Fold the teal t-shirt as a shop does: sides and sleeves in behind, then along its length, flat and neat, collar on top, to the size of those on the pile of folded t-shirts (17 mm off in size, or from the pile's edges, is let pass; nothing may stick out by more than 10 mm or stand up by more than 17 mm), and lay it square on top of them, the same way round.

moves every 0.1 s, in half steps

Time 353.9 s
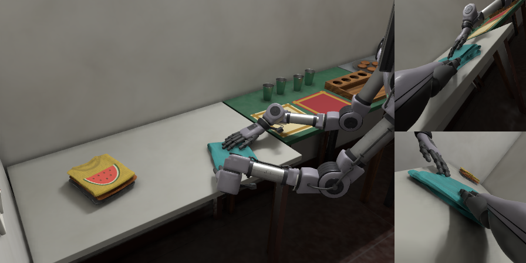C530 R550727583478596482409473468029t555604574i530643597m505653602r480645598l456622585e661689592 L532726519508596527505526404029t555396574i530357597m505346601r480355597l456378585e605678475

L502510496508498501500
L500510498508498503500r500501501
L502512498508500503500
L500512500508500503500
Rm500496503 L498512500508498501500r500501500
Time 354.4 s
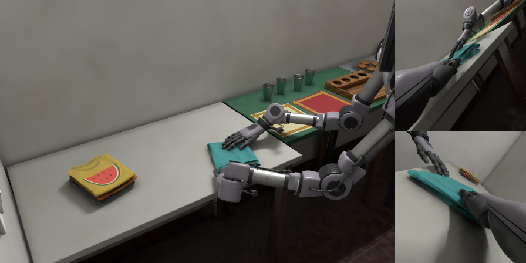C530 R550727583478596482409473468029t555604574i530643597m505653602r480645598l456622585e661689592 L531728519505594534505534406029t555396574i530357597m505346601r480355598l456378585e606678473

L500512500508498501500
L500510500506500502500
L500508500504500502500
Rm500496504 Lr500501502
Rm500496505 L502502500m500501501
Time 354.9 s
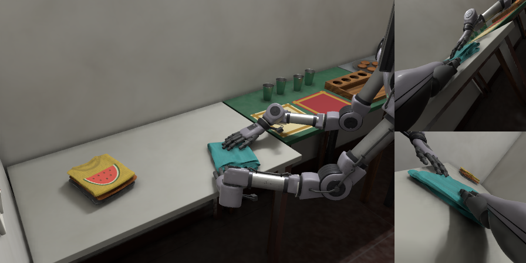C530 R550727583478596483409473468029t555604574i530643597m505653602r480645598l456622585e661689592 L531730520504592538505538408030t555396574i530357597m505346601r480355597l456378585e605678472

hold
Lm500501502
Rm500497504r500499500
hold
Rm500498503
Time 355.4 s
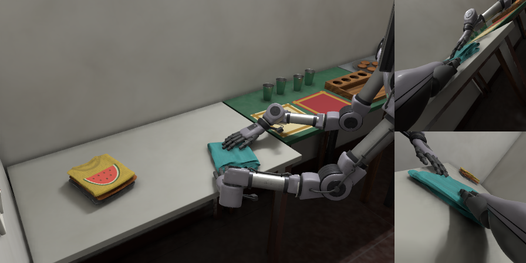C530 R550727583478596482409473468029t555604574i530643597m505653602r480644597l456622585e661689592 L531730520504592538505538408030t555396574i530357597m505346602r480355597l456378585e606678472

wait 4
Lm500502501
hold
hold
Lm500501501
Rr500500501
Rm500497502
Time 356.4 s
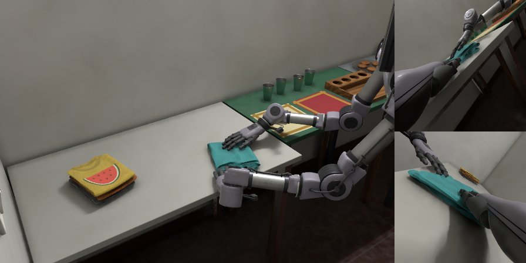C530 R550727583478596482409473468029t555604574i530643597m505653602r480645597l456622585e661689592 L531730520504592538505538408029t555396574i530357597m505347602r480356598l456378585e606678472

hold
hold
hold
R502498500 L502496500m500500501
R500492500 L502490500498500498500
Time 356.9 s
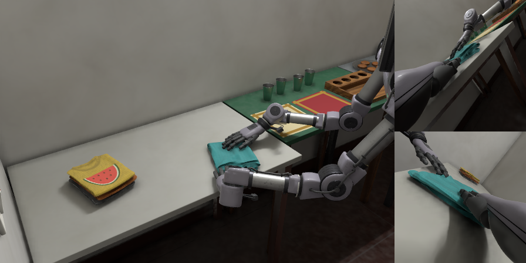C530 R550726583478596483409473468029t555604574i530643597m505653602r480645598l456622585e661689592 L531729520504592538505538408029t555396574i530357597m505347602r480356598l456378585e606678472

R500490500 L502486498r500500501
R500486500500500498500m500498503 L500486500496500500500
R500484500 L500484500m500500499r500500499
R500484502m500500501 L502484500498500498500m500500499r500499498
R498486502m500502498 L502486500
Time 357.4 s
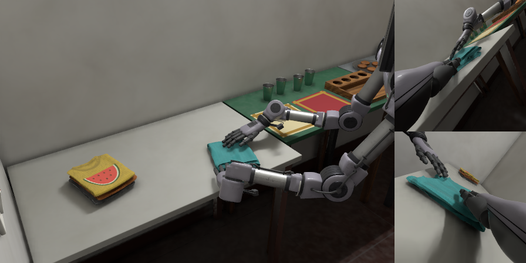C530 R550723583479596483409474468028t555604574i530643597m505651604r480644598l456622585e660689592 L532726519505593536506536407029t555396574i530357597m505347602r480357600l456378585e607678471

R498486500 L502486500498500498500r500498497
R498488502m500502498 L502486500
R496488502 L504488502498498500500
R486490507500498500500 L508490505498496500500
R477490510500496500500 L517490513500494500500r500497497
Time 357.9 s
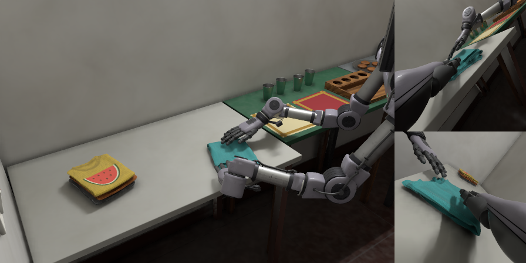C530 R548720584479596482409474467029t555604574i530643597m505654602r480644598l456622585e659688593 L533722520504594534507534406029t555396574i530357597m505347602r480358601l456378585e609679471

R469490516500496500500 L523490519500492500500
R465492516500496500500 L527494520500492500500r500497496
R465494514500494500500 L529496518500492500500r500498497
R467498512 L527498516502492500500r500500499
R471502510500496500500 L525502516502492500500
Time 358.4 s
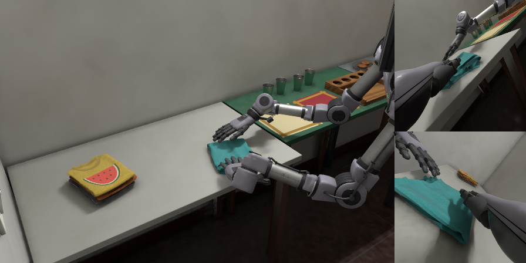C530 R539718588480596481410474464029t555604574i530643597m505654602r480644598l456622585e649683598 L540721525501594535515534407029t555396574i530357597m505347602r480355597l456378585e618685470

R473508510500496500500 L527506518502492500500r500501501
R477510510 L525512516502492502500
R480512507500498502500 L521514513502490502500
R488514503 L512514507
R496514500500498500500 L506512504502496500500
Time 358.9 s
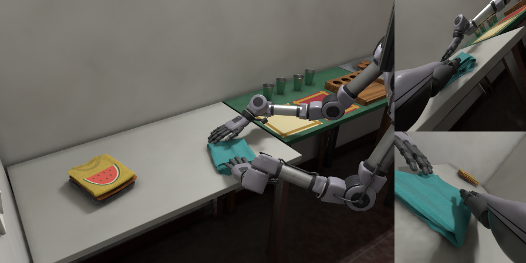C530 R535722589480596481411474461029t555604574i530643597m505654602r480644598l456622585e643680600 L545724528498593536520536409029t555396574i530357597m505347602r480355597l456378585e626688472

R498512500 L500512502
R498510500 L500512500
R500512500 L500512500
R500510500 L500512500
R500512500 L500512500502500502500
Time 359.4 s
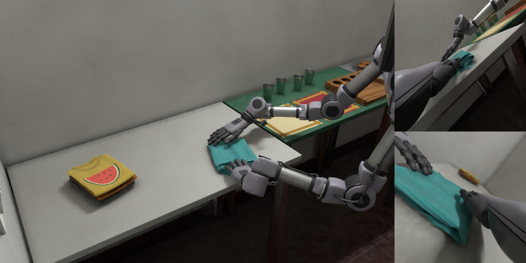C530 R535724589480596481412474461029t555604574i530643597m505654602r480644598l456622585e642679600 L545727528498593537521536409029t555396574i530357597m505347602r480355597l456378585e627688472

R500510500 L500512500
R502510500 L500512498
R502510500 L500510500
R500510500 L500510500
R500508500 L500510500
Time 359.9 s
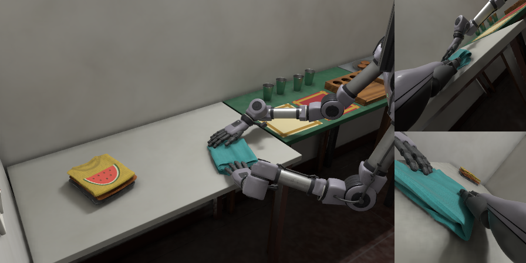C530 R534727589480596481412474461029t555604574i530643596m505654601r480644598l456622585e642679600 L545730528497593538521537410029t555396574i530357597m505347602r480355597l456378585e627689472

hold
Rm500499501
R500502500i500500501
Rm500498501 Lm500500501
hold
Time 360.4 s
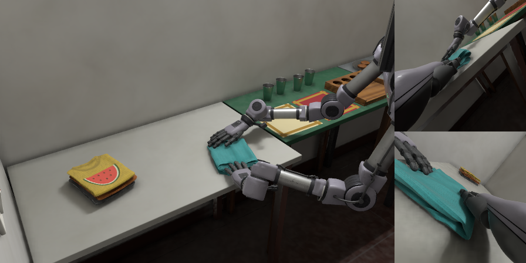C530 R534727589480596481412474461030t555604574i530644596m505654601r480644598l456622585e642679600 L545730528497593538521538410030t555396574i530357597m505346601r480355597l456378585e627688472

Rm500498502
Ri500499501 Lr500501501
hold
Ri500499501m500498503
hold
Lm500501500
Ri500499501
Lr500501502
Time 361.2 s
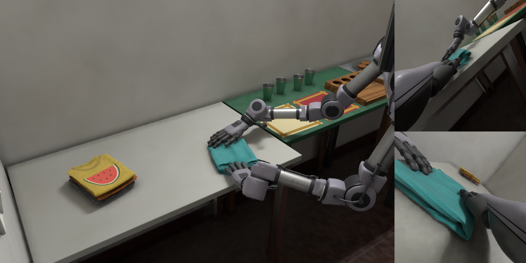C530 R534727589480596480412474461029t555604574i530643597m505654602r480644598l456622585e642679600 L545730528497593538521538410029t555396574i530357597m505347602r480355597l456378585e627688472

hold
Rm500498502
hold
Rm500497503 Lm500500501
Lr500501501
hold
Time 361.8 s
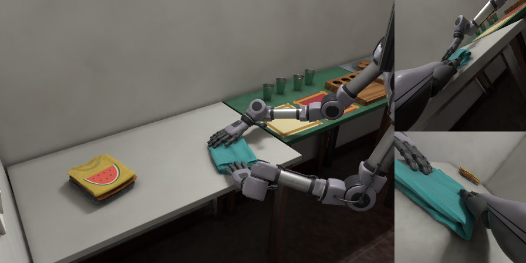C530 R534727589480596480412473461029t555604574i530643597m505653602r480644598l456622585e642679600 L545730528497592538521538410030t555396574i530357597m505346602r480355598l456378585e627688472

hold
Rm500498502
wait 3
Lr500501500
hold
Ri500499500
Rm500498503 Li500500501r500501501
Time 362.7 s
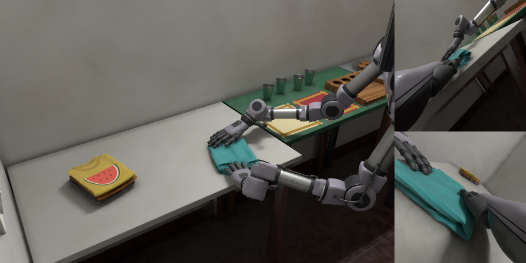C530 R534727589480596480412474461029t555604574i530643597m505653602r480644598l456622585e642679600 L545730528497593538521538410030t555396574i530357597m505346602r480355597l456378585e627688472

hold
Ri500501500 Lm500501500
Ri500500501 Li500500499
Li500499499
hold
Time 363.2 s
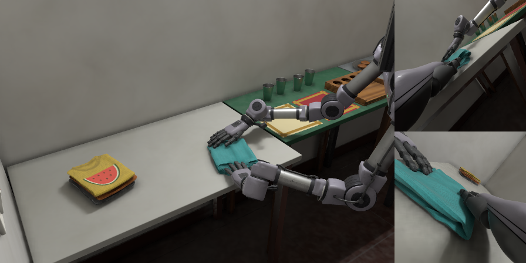C530 R534727589480596480412473461029t555604574i530643597m505654602r480644598l456622585e642679600 L545730528497593538521538410029t555396574i530357597m505347601r480356597l456378585e627688472

hold
Li500499498r500501502
Lm500500501
hold
R500498500 L502496500i500499498
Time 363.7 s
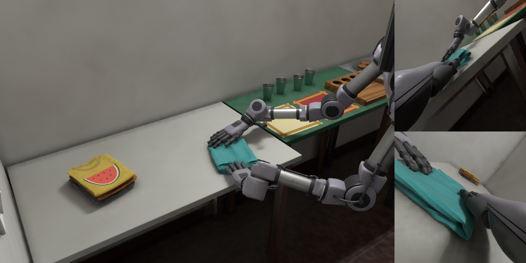C530 R534727589480596480412473461029t555604574i530643597m505654602r480644598l456622585e642679600 L545730528497593538521538410029t555396574i530357598m505347602r480355598l456378585e627688472

R502492500 L502490500
R502488500 L502488500i500499498
R502488500 L502488500r500500499
R502486500m500499500 L500486500498500498500r500499499
R502484502m500501499 L500484500
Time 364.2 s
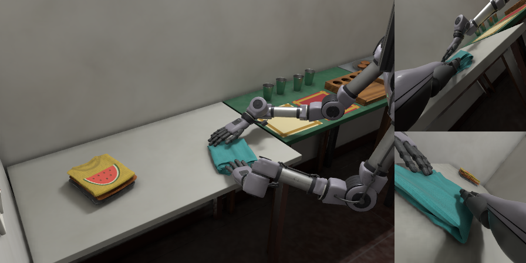C530 R535724589480596481412474461028t555604574i530643597m505651604r480644598l456622585e643680600 L545727528498593537521536409028t555396574i530359600m505347602r480355598l456378585e627689472

R504484502m500502498 L500484500i500498497
R504484502 L502486500
R510486501 L502486502498500500500
R514484503 L504488504
R522484507500498498500 L509486511
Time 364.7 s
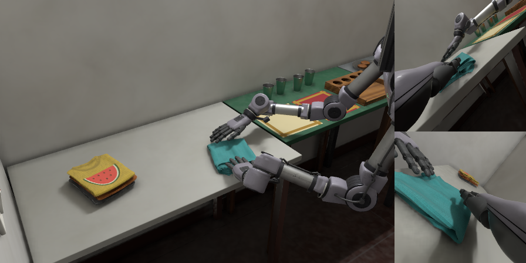C530 R538720590480596481412474461029t555604574i530643597m505653602r480644598l456622585e645681600 L546723529498593536521536409028t555396574i530359600m505347602r480355598l456378585e628689472

R535482510 L513488515
R545484511 L515488519500500498500
R553486513500498498500 L518490523498500498500
R555488514 L520492525
R555490516500498498500 L520494525
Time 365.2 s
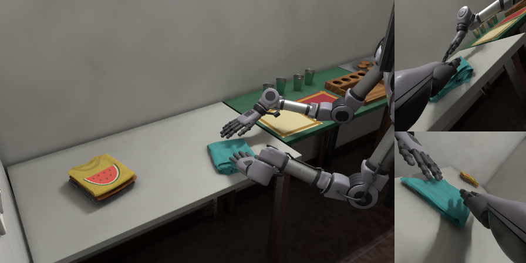C530 R550716593482596481412475459029t555604574i530643597m505653602r480644598l456622585e655686603 L550720534499594535522535409028t555396574i530359600m505347602r480355598l456378585e631690477

R553496515500498498500 L520496523
R549500513500498498500 L517500521
R549502513500498498500 L517502521
R549504515500496498500 L518502523
R549508515 L517504521
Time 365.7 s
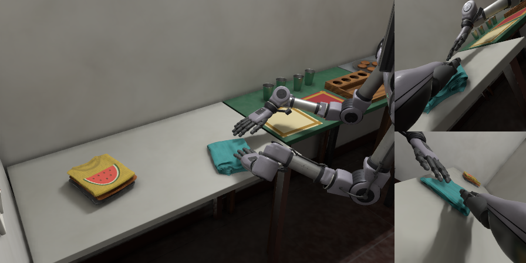C530 R563716597483597481413476457029t555604574i530643597m505653602r480644598l456622585e667689607 L555720540499594535521534409028t555396574i530359600m505347602r480355598l456378585e635691483

R543510511500498498500 L515508519
R533510508500498498500 L511508513
R520510505 L507508508
R510510503500498498500 L502508504
R504510502 L500508502
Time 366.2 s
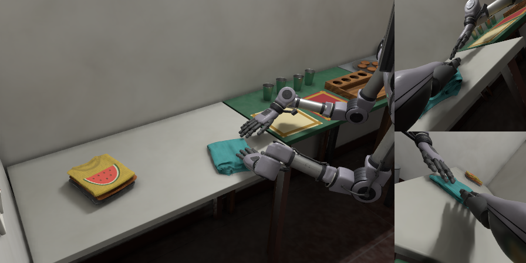C530 R570718598485597480413478456029t555604574i530643597m505653602r480644598l456622585e674690609 L557722542499594535522534409028t555396574i530359600m505347602r480355598l456378585e638692486

R502512500 L500510500
R502514500 L500512500
R502516500 L502512500
R500514500 L500512500
R500514500 L500514500
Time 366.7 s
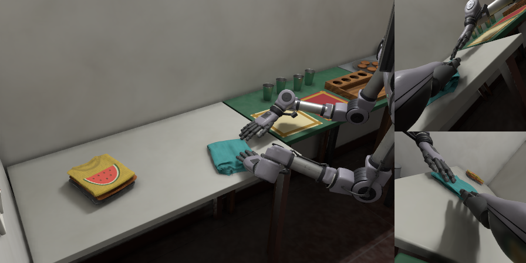C530 R570722598485597480413478456029t555604574i530643597m505653602r480644598l456622585e674690609 L557725542499594535521534409028t555396574i530359600m505347602r480355598l456378585e638692486

R500514500 L500514500
R500516500 L500512500
R500514500 L500512500
R500512500 L500512498
R500512500 L500512498
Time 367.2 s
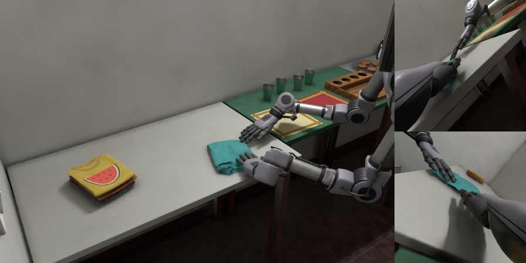C530 R570725598485597480413478456029t555604574i530643597m505654602r480644598l456622585e675690608 L557729542499594535521535409029t555396574i530359600m505346602r480355597l456378585e638692486

hold
R502504500 L500504500i500497496
L500504500498500498500i500497495m500501501
Rm500498501 Li500496494r500502501
Li501496494
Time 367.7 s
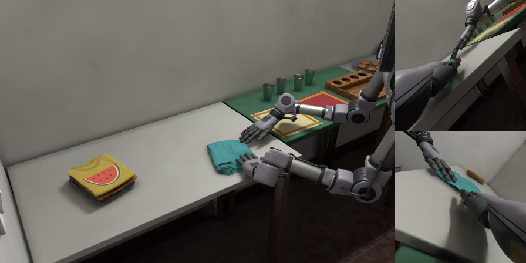C530 R570726598485597480413477456029t555604574i530643597m505654601r480644598l456622585e675690608 L557729542499593535521535409030t555396574i530358598m505346601r480354596l456378585e638692486

Rm500497502 Li501496494m500502502r500502502
Li500497494
Rm500498503 Li500497495r500502503
Rm500497503 Li500498498m500502503r500503503
Rm500498503
Rm500498503 Lm500503503r500503503
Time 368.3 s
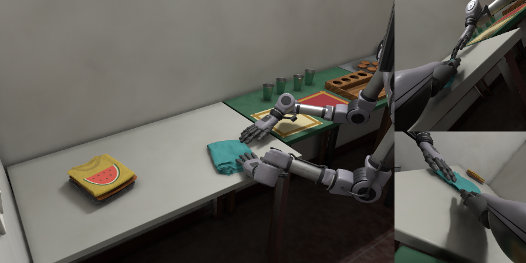C530 R570726598485597480413477456029t555604574i530643597m505654601r480644598l456622585e675690608 L557729542499593536521535409031t555396574i531355595m505346601r480355597l456378585e638692486

R500502500 Lm500503503
Li500501501
hold
Rm500497503 Li500501501r500502503
Li500501501
Lm500503503r500503504
hold
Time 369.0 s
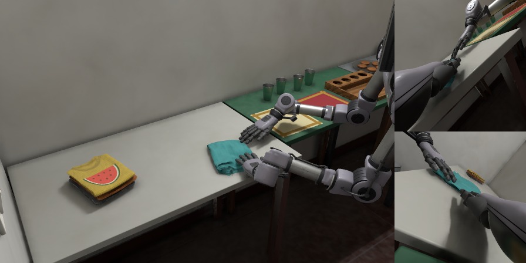C530 R570726598484597480413477456029t555604574i530643597m505653602r480644598l456622585e675690608 L557729542499593536521535409030t555396574i530357597m505347602r480355598l456378585e638692486

Rm500498503
Lm500502503
hold
Lm500503504
Rm500497503
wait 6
Lm500502503r500503502
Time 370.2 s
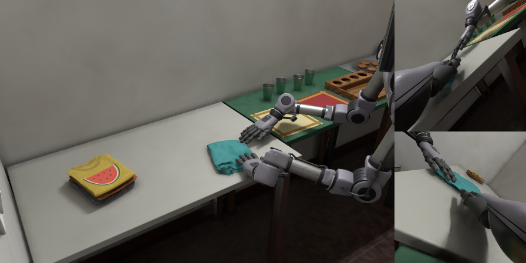C530 R570726598484597480413477456029t555604574i530643597m505653602r480644598l456622585e675690608 L557729542499593536521535409030t555396574i530357597m505347602r480355598l456378585e638692486

hold
hold
Lm500503502
Lm500502502
R502492500 L502494498m500502501r500502503
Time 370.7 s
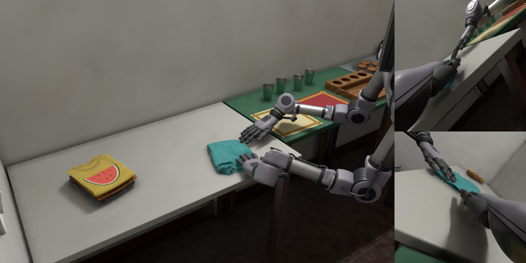C530 R570726598484597480413477456029t555604574i530643597m505653602r480644598l456622585e675690608 L557729542499593536521535409029t555396574i530357597m505348604r480356597l456378585e638692486

R504480502 L504484496m500503501
R506470502m500498502 L502476496m500503501
R506466500m500500499 L502470496m500501498r500500501
R504466500m500502498 L500466498m500497496r500498498
R504466500 L500466498m500496497
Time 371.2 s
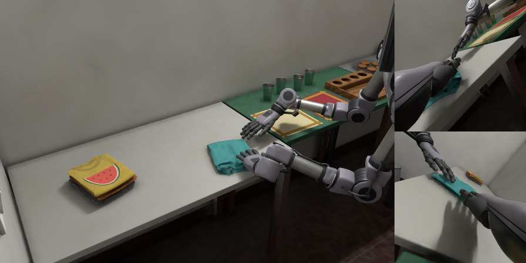C530 R571719599485597480413478456028t555604574i530643597m505652603r480644598l456622585e675690609 L557723541499594535522534409028t555396574i530357597m505350603r480357599l456378585e638692485

R504466502m500502499 L498466498
R506468500 L498466496m500499500
R510476493500498502500 L498470496
R515488485498496504500 L496472498498498502500
R521498479496494504500 L494474498496496502500
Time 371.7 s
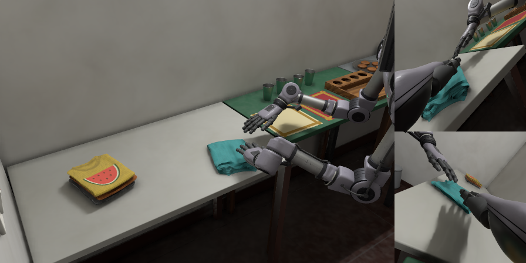C530 R573712597484597480414476455029t555604574i530643597m505654602r480644598l456622585e677690610 L556714541498594534522534408030t555396574i530357597m505347602r480356598l456378585e637692485

R522498474496494504500 L492474499494496504500
R524496470496494506500 L486476499492496505500
R528496466496492506500 L482476499490494505500
R534494464494492506500 L478476499490494505500
R536494464495492508500 L474476500490494507500
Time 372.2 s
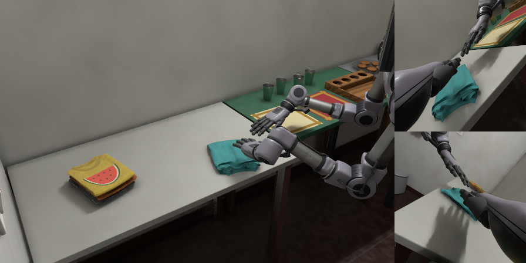C530 R580711589480595476418470451029t555604574i530643597m505654602r480644598l456622585e684692606 L552708540493596527525528407030t555396574i530357597m505347602r480356598l456378585e635691490

R538492463495490508500 L470478498490494507500
R542490461493490509500 L466478498490492507500
R542488461493492509500 L464480496490492505500
R543488459493492509500 L464480496490494505500
R545486459493492509500 L462482494490494507500
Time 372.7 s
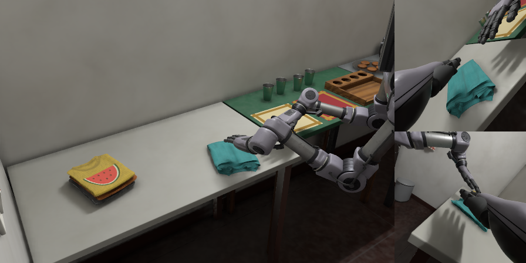C530 R591708579474592469425461446029t555604574i530643597m505654602r480644598l456622585e695693600 L543702539487597519529522407030t555396574i530357597m505347602r480356598l456378585e628688495

R548484461493492511500 L462484494490494507500
R550480461491492511500 L463484492490492507500
R550480463491494509500 L465486490490492507500
R548478463491494509500 L467488490490492507500
R550476465491494511500 L469488488490494507500
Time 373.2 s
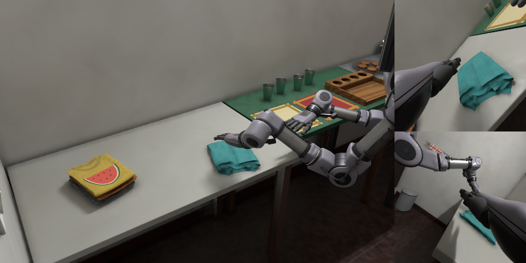C530 R603703568468587461432451445029t555604574i530643597m505654602r480644598l456622585e709691592 L534699537481598510535516407030t555396574i530357597m505347602r480356598l456378585e622685498

R550476467491496511500 L473490486488492507500
R550474469491496509500 L475492484489492509500
R548474469491496509500 L475492484489492509500
R546472473491498509500 L475492484489492509500
R546472473490498507500 L477492481487490509500
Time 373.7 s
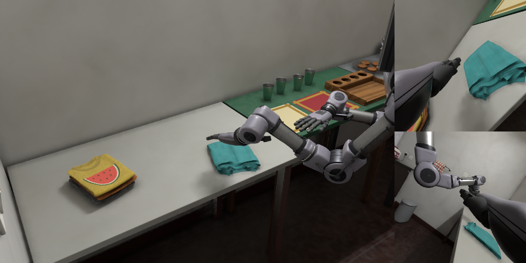C530 R616696560462580454439441448029t555604574i530643597m505654602r480644598l456622585e722687584 L526696532474597499540509409030t555396574i530357597m505347602r480356598l456378585e618683500

R545472477490498507500 L481494481489490509500
R543472479490500507500 L479492481489492509500
R541474481490502507500 L479492479488492507500
R539474483490502507500 L481494479488492507500
R537474486490502505500 L483496479488492507500
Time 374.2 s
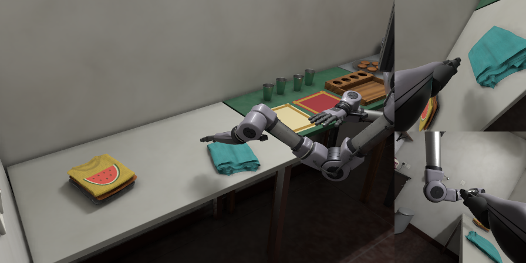C530 R627688555457574448443433453029t555604574i530643597m505654602r480644598l456622585e735679576 L521694526469594486547503412030t555396574i530357597m505347602r480356598l456378585e617682502

R535476488492502505500 L483496479488492507500
R533478488492502505500 L482496477491492509500
R531480490492502503500 L482496477491494509500
R530482492492504503500 L486498475490494507500
R526484494494504502500 L484496477490494507500
